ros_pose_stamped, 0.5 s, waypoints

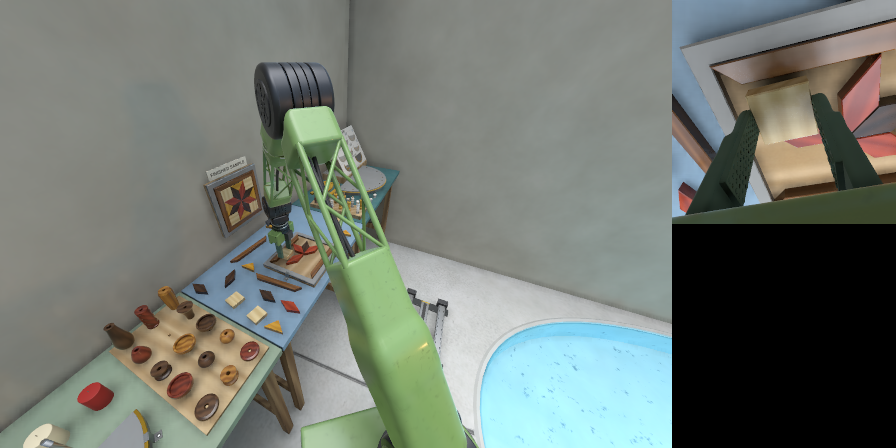R 778 241 50, 0 0 -100, 80 -60 0, 48. Base. Head -12 36. Camera 26 176 721, 79 -17 -58, -21 -98 0
pose: {position: {x: 0.7779, y: 0.2406, z: 0.0501}, orientation: {x: 0.894, y: 0.448, z: 0.000, w: 0.000}}
gripper: {position: 0.0480}
base: {forward: 0.0000, left: 0.0000, turn_left: 0.000}
head: {pan: -0.212, tilt: 0.622}

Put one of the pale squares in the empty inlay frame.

pose: {position: {x: 0.7731, y: 0.2473, z: 0.0467}, orientation: {x: 0.900, y: 0.436, z: 0.000, w: 0.000}}
gripper: {position: 0.0383}
base: {forward: 0.0001, left: 0.0000, turn_left: 0.000}
head: {pan: -0.210, tilt: 0.622}
